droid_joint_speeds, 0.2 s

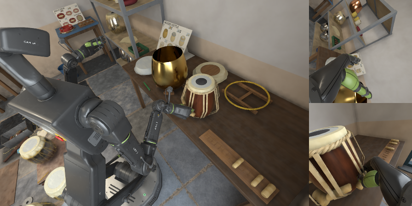R joints -9 12 3 122 -33 -82 113, 418 -399 116, 68 -11 -72, -17 -99 0, 0, tips 18 48 121, 16 59 122, 6 45 62, -10 43 56, -22 41 51. L joints 29 28 -8 140 18 -71 126, 492 160 490, 65 -75 11, -76 -63 17, 96, tips 15 12 123, 21 -106 124, 4 -106 125, -13 -107 122, -28 -104 102. Torso joints 422. Base. Camera -114 -544 821, 54 40 -74, 41 -89 -17

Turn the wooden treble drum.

[-0.03, 0.00, 0.02, 0.02, 0.01, 0.01, 0.00, 1.00, -0.005, -0.101, 0.052, -0.017, 0.096, 0.036, 0.000, 0.000, 0.000, 0.000, 0.000, 0.000, 0.000, 0.000, 0.000, 0.00, 0.00, 0.00, 0.00, 0.00, 0.00, 0.00, 0.00, 0.000, 0.000, 0.000, 0.000, 0.000, 0.000, 0.000, 0.000, 0.000, 0.000, 0.000, 0.000, 0.000, 0.000, 0.000, 0.000, 0.000, 0.000, 0.00]
